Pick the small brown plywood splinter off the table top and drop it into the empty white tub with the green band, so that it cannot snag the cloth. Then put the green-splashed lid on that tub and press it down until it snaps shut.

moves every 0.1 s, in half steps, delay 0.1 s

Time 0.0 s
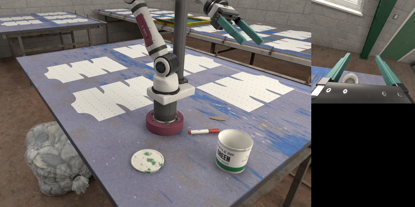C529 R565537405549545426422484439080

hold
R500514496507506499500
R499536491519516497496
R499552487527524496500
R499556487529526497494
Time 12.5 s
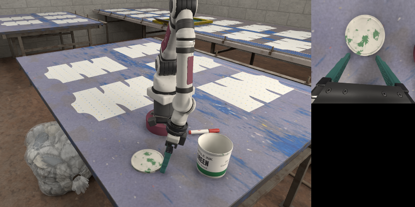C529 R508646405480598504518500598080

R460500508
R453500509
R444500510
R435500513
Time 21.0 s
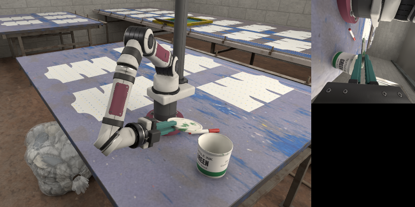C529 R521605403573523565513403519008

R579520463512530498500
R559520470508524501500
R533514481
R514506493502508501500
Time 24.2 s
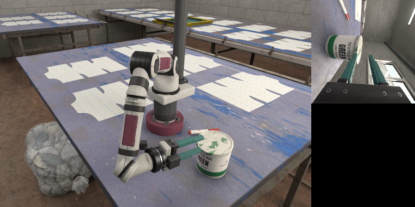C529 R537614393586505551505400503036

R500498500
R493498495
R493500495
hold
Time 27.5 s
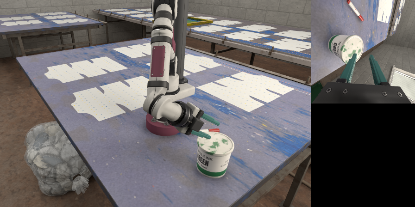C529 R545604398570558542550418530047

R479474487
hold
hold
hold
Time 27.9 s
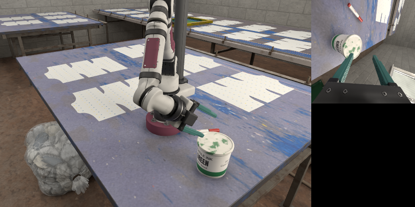C529 R541598396570558542550418530060

hold
hold
hold
hold
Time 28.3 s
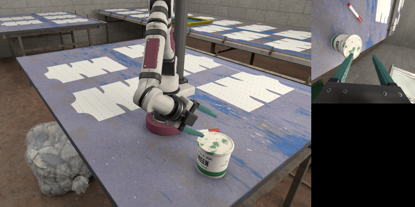C529 R541598396570558542550418530060

hold
hold
hold
hold
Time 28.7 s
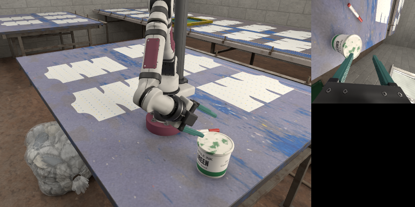C529 R541598396570558542550418530060

done
